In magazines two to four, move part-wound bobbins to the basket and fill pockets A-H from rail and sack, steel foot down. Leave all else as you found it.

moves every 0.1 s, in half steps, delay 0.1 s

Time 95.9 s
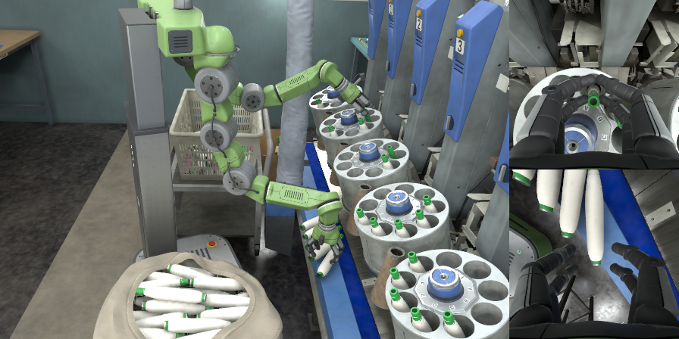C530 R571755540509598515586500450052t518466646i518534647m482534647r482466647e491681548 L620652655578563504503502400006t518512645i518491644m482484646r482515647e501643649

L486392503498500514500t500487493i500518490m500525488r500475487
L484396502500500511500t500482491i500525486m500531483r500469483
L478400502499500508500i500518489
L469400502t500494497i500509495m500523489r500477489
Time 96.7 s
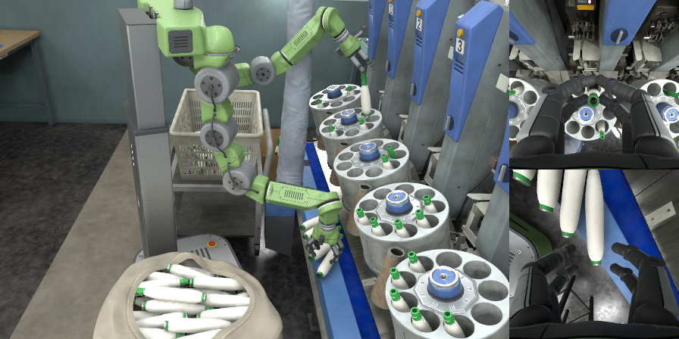C530 R571755540509598515586500450052t518466646i518534647m482534647r482466647e491681548 L609608656571570503504501400003t518511644i518492643m482484646r482515646e507617649

L421468487511472485500t500491496i500512494m500520491r500480491
L404488486509470484500t500481491i500525487m500530484r500469484
L393500486506472485500m500531483r500469483
L390510489505474489500t500490495i500514493m500528486r500472486
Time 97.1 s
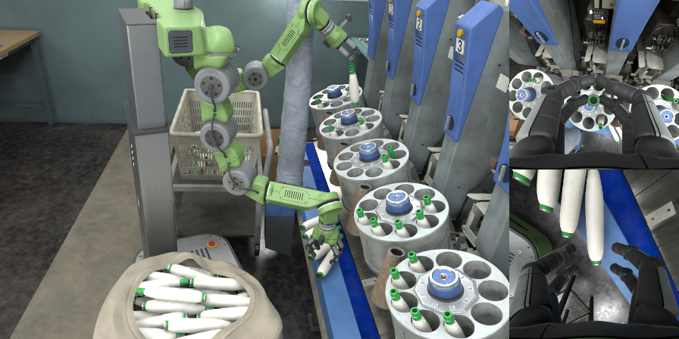C530 R571755539509598515586500450052t518466646i518534647m482534647r482466647e491681548 L591602653577561521523505403000t518507642i518497641m482485646r482514646e496628641

L393516493501474492500t500498499i500504498m500519492r500482492
L394520495499476493500t500505502i500494503m500509497r500492497
L393522497497478492500t500508503i500489504m500503499r500497499
L393524497496478494500
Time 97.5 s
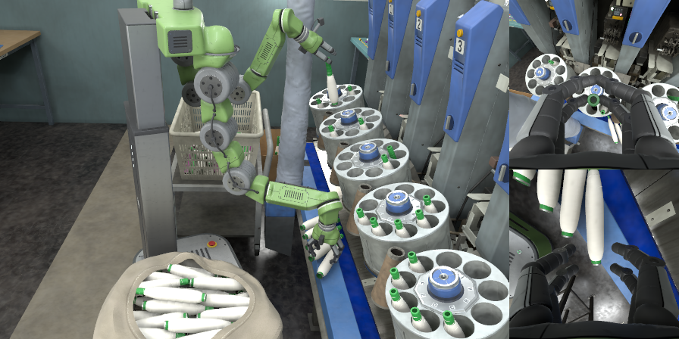C530 R571755540509598515586500450052t518466646i518534647m482534647r482466647e491681548 L568605652576555534540502408000t518510644i518494642m482485646r482515646e481639636

L392528499493478495500t500497499i500503499m500514495r500486495
L395532502493478495500t500486494i500519491m500526488r500475488
L396534507493478497500t500481491i500526486m500531483r500469483
L398536510492480499500t500487493i500519489
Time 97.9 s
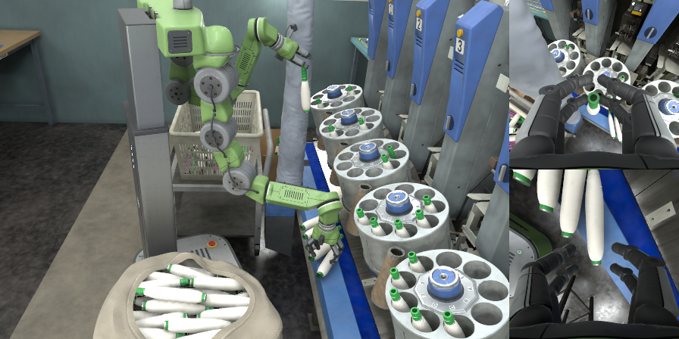C530 R571755540509598515586500450052t518466646i518534647m482534647r482466647e491681548 L545611652573552543553495415000t518508643i518496641m482485646r482514646e463648635

L399536515491480501500t500494497i500509495m500523489r500477489
L398536523489478500500t500501500i500499500m500513495r500486495
L401534531490478498500t500508503i500490504m500503499r500496499e424520527
Re500504500 L405532541490476498500t500508503i500490504r500497499e429520529
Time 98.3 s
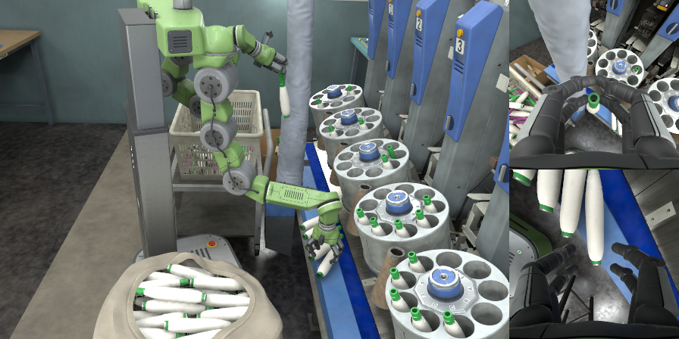C530 R571755540509598515586500450052t518466646i518534647m482534647r482466647e491681548 L523619656568554549565488425000t518509643i518495642m482485646r482515646e446654640

L411528552489472495500t500503501i500495502m500508497r500492497
L423520566488468493500t500491496i500512494m500520491r500480491
L441516575489466489500t500481491i500525486m500531484r500469483
L460512581493464486500i500523487m500531484
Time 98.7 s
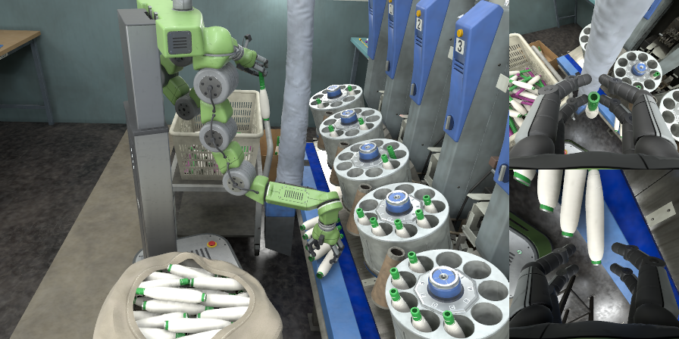C530 R571754540509598515586500450052t518466646i518534647m482534647r482466647e491681548 L505624668560555557577478441000t518509643i518494642m482485646r482514646e435659645

L475510587496464488500t500491495i500514493m500528486r500472486
L487508594498466488500t500498499i500504499m500518493r500481492
L492508603503466488500t500505502i500494503m500508498r500491497
L493510607503470493500t500508503i500489504m500503499r500497499
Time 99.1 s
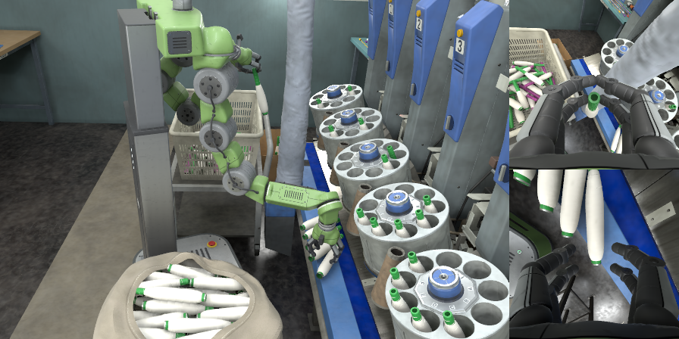C530 R571754540509598515586500450052t518466646i518534647m482534647r482466647e491681548 L501626688550552570587468462000t518508643i518496641m482485646r482514646e441665645

L489516606503474497500
L483524603502476501500t500497498i500503498m500514494r500486494
L479532599500480506500t500486493i500519490m500525487r500474487
L474544595496482509500t500482491i500526486m500531484r500469483
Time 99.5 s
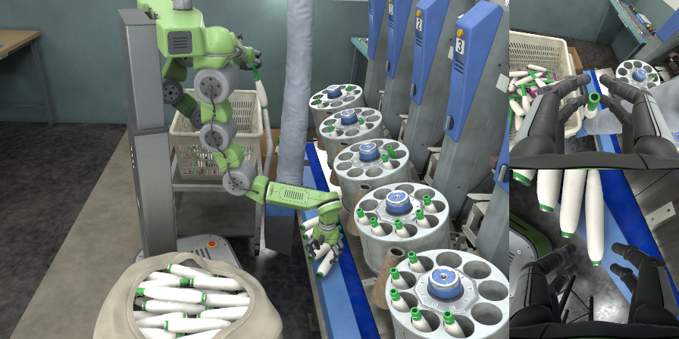C530 R571755540509598515586500450052t518466646i518534647m482534647r482466647e491681548 L499630711536551578592467479006t518512644i518490643m482485646r482515646e448669650

L470554589494484510500t500487494i500518490m500530484
L464562582491488511500t500494498i500509496m500523490r500477489
L461570575488490513500t500501500i500499501m500513495r500486494
L460576566486490514500t500508503i500489505m500503500r500496499
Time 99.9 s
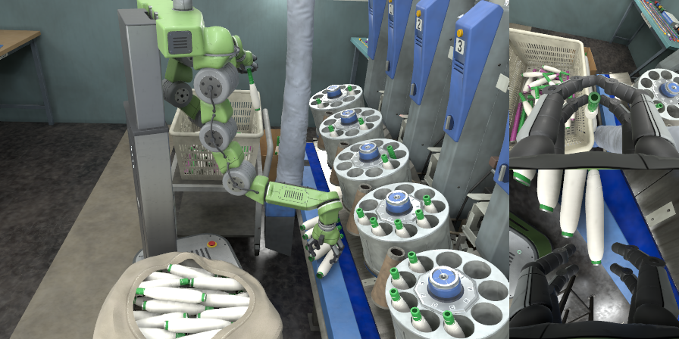C530 R571755540509598515586500450052t518466646i518534647m482534647r482466647e491681548 L492643730524558578596474490000t518508642i518496641m482486645r482514646e447672655

L460580561484490513500t500508503
L460584555484492513500t500503502i500495502m500507498r500492498
L462586549484492513500t500491496i500512494m500520491r500480491
L465590544484494513500t500481491i500525486m500531484r500469484
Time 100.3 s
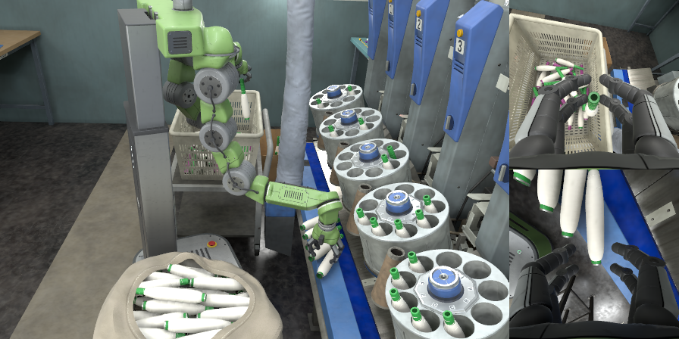C530 R571754540509598515586500450052t518466646i518534647m482534647r482466647e491681548 L484661743512569571599483500010t518514645i518488645m482484647r482515646e445675657

L471574533487496512500i500523487m500531483r500469483
L483538515t500491496i500514493m500528486r500472486
Lt500498499i500504499m500519492r500482492
Lt500505502i500494503m500509497r500492497
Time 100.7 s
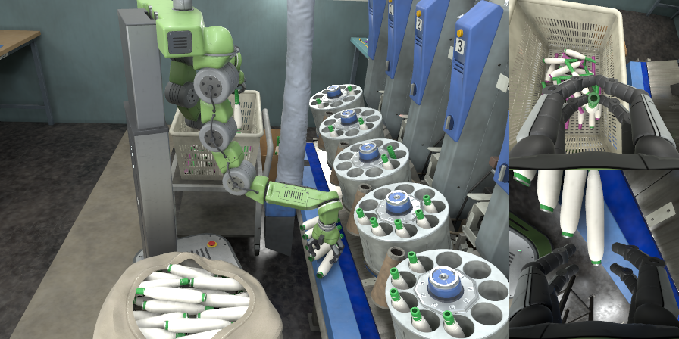C530 R571754540509598515586500450052t518466646i518534647m482534647r482466647e491681548 L479674749506575566599489503000t518507642i518497641m482485646r482514646e444676657

Lt500508503i500489504m500503499r500497499
hold
Lt500497498i500503498m500514494r500486494
L495518507497500503500t500486493i500519490m500526487r500475487
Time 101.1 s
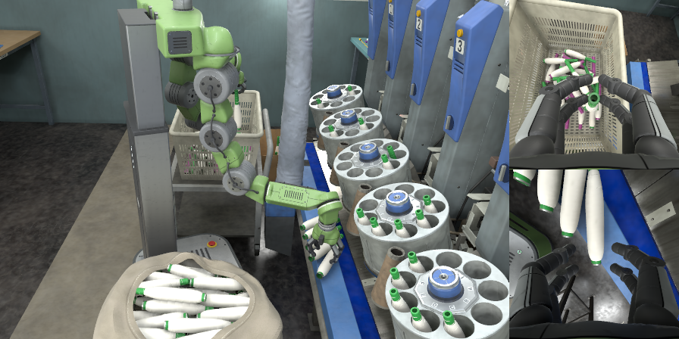C530 R571754540509598515586500450052t518466646i518534647m482534647r482466647e491681548 L479673748506575566599489503011t518515645i518487645m482484646r482515646e444676657

L487558521490500509500t500482491i500526486m500531483r500469483
L481588529487500512500t500487494i500519490
L483600525488500513500t500494497i500509496m500523489r500477489
L488586534494500510500t500501501i500499501m500514495r500487495
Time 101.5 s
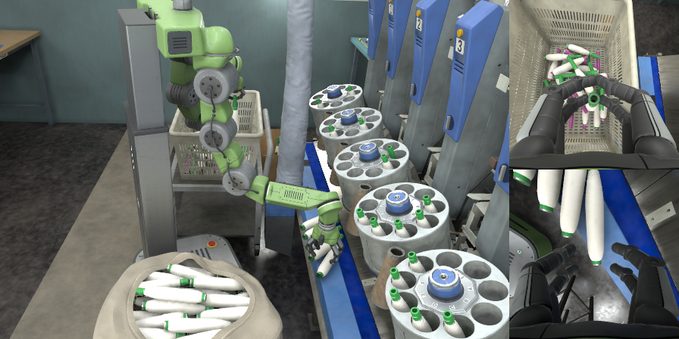C530 R571754540509598515586500450052t518466646i518534647m482534647r482466647e491681548 L477688753500580560600497504000t518507642i518497641m482485646r482514645e444678658

L492556566t500508503i500489504m500504499r500497499
L494538593t500508503i500489504m500503499
L494540599t500503501i500495502m500508497r500492497
L493550595t500491496i500512494m500520491r500480491
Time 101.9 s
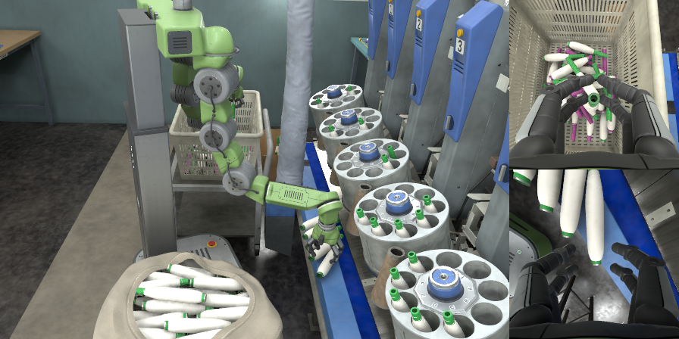C530 R571754540509598515586500450052t518466646i518534647m482534647r482466647e491681548 L475701769497581558600500504011t518515645i518488644m482484646r482515646e447677669

L494560588t500481491i500525486m500530484r500469484
L495568580i500523487m500531484r500469484
L495576574t500491495i500514493m500527486r500472486
L496580563t500498499i500504499m500519492r500482492
